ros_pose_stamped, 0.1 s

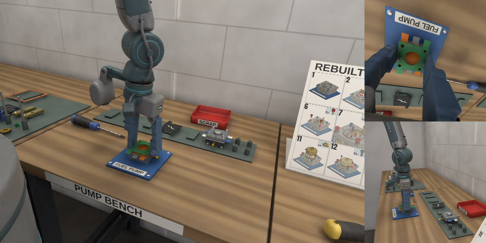R 419 -123 39, 1 11 -99, 3 99 11, 55. Base. Camera -52 -417 372, 85 30 -43, 36 -93 7
pose: {position: {x: 0.4187, y: -0.1226, z: 0.0390}, orientation: {x: 0.016, y: 0.998, z: 0.054, w: 0.004}}
gripper: {position: 0.0554}
base: {forward: 0.0000, left: 0.0000, turn_left: 0.000}

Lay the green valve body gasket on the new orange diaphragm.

pose: {position: {x: 0.4187, y: -0.1224, z: 0.0388}, orientation: {x: 0.016, y: 0.998, z: 0.054, w: 0.004}}
gripper: {position: 0.0594}
base: {forward: 0.0000, left: 0.0001, turn_left: 0.000}
